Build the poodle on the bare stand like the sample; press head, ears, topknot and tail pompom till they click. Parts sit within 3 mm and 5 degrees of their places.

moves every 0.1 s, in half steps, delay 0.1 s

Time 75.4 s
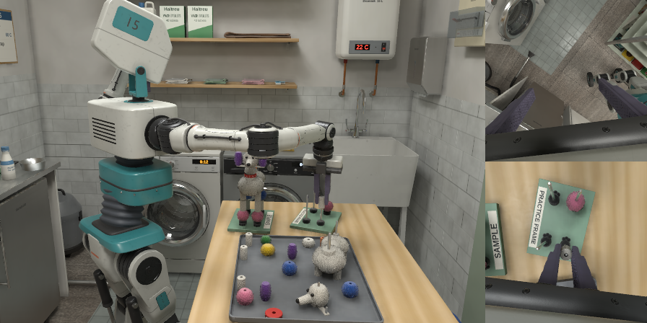C515 R569635604506599515595499468021e513564540 L377549759500600500568500427128e392498687

R500542500
R500528500
R501514498
hold
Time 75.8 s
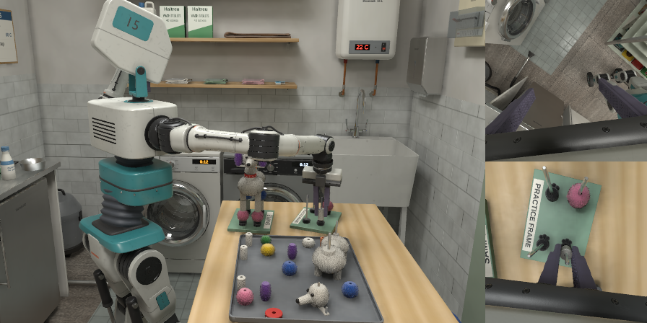C515 R569643604506599515595499468021e514565540 L377549759500600500568500427128e392498687

hold
R500500500500500500510
hold
hold
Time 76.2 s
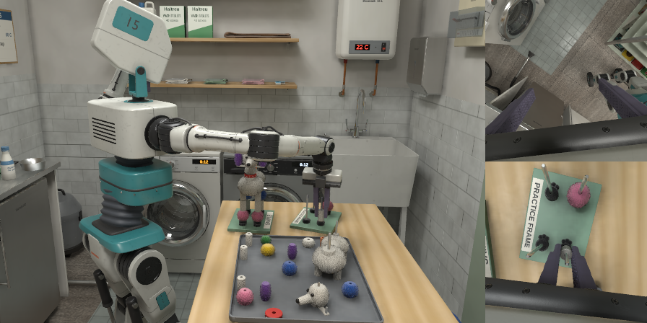C515 R569643604506599515595499468030e513565540 L377549759500600500568500427128e392498687

hold
R499498502
R499494502
R500474500
R501448498
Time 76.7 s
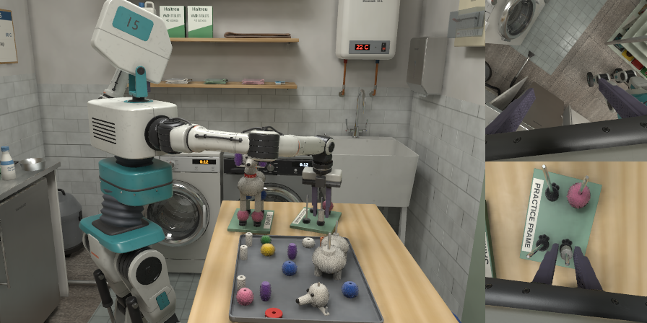C515 R569642604506599515595499468031e513565540 L377549759500600500568500427128e392498687

R500418500
R498402499500498500500
R494406498502482501500
R487424494502466501500
